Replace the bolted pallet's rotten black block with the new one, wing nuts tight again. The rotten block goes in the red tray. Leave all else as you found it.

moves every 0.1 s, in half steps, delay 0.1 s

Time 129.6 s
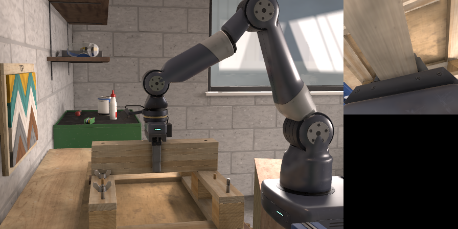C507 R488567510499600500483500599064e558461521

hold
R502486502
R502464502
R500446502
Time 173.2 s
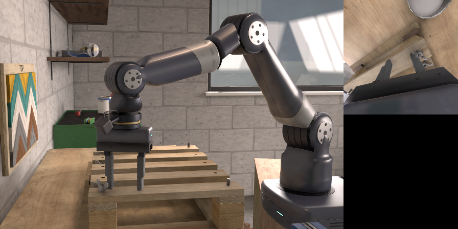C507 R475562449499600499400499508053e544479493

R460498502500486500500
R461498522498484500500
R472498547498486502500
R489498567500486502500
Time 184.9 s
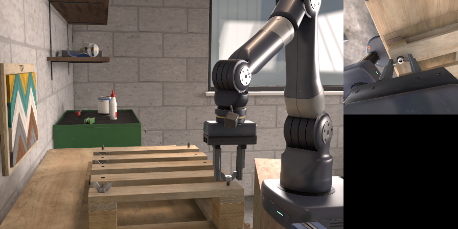C507 R532561463499600500402499483040e583454512

R500512500500508500500
R500510502498544500500
R500504502498582500500
R500502500498602500500
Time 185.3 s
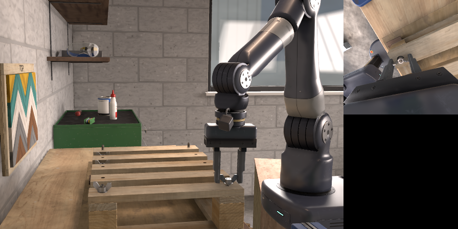C507 R533562463499600499400499504040e582454512

R500502500500600500500
R500502500500562500500
R500502500498522500500
hold
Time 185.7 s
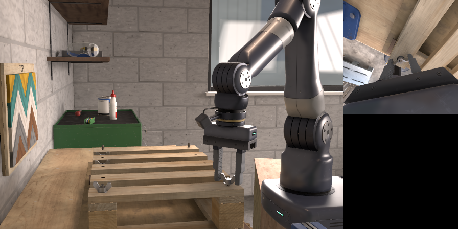C507 R533562463499600500417499556040e582454512

hold
R500502500500500500513
hold
hold
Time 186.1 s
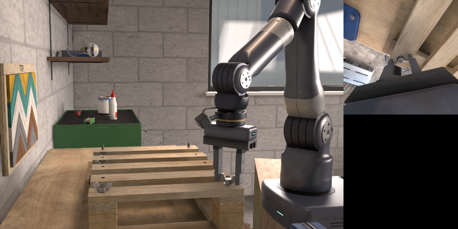C507 R532563463499600500418499557045e582454512

hold
R496498496
R489498484
R495500478
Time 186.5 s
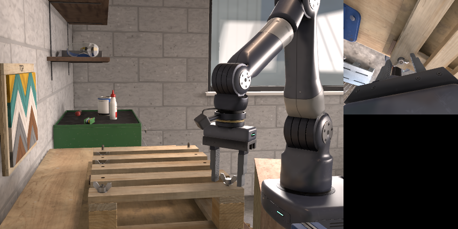C507 R532563462499600500418499557053e582455511

R507500480
R522498501500498500500
R533498535500492500500
R542500544500486500500
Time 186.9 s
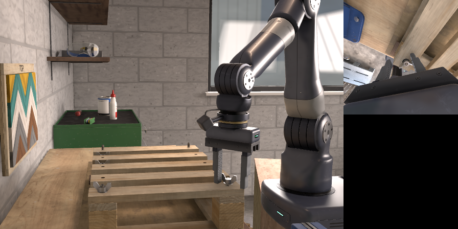C507 R534563460499600500417499556054e581455510

R547500530500486500500
R544500502500486500500
R535500480500486500500
R518498463500486498500
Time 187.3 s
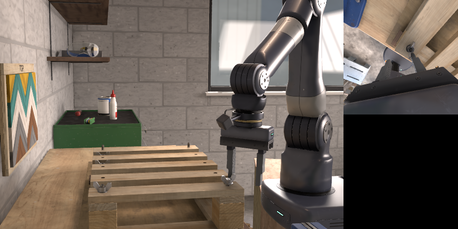C507 R544563463498600500411499545054e588453515

R494498450500486498500
R474500455500486500500
R461500474498484500500
R458498502498484500500
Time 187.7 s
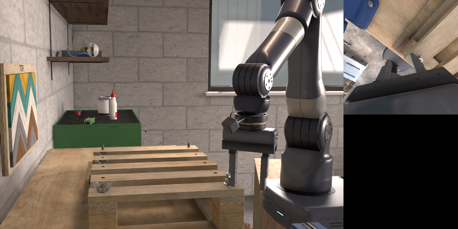C507 R541563455499600500407499537053e585454510

R463498526500486500500
R478498543500486500500
R501500560500486500500
R523500559500486502500
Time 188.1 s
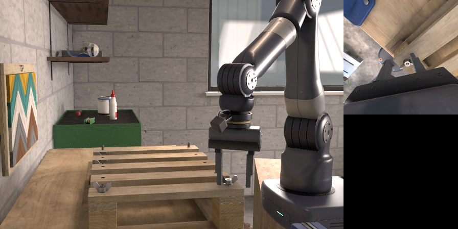C507 R535563461499600499404500526053e582455510

R536500545500486502500
R543498518500486500500
R542498494502486500500
R531500471502484500500
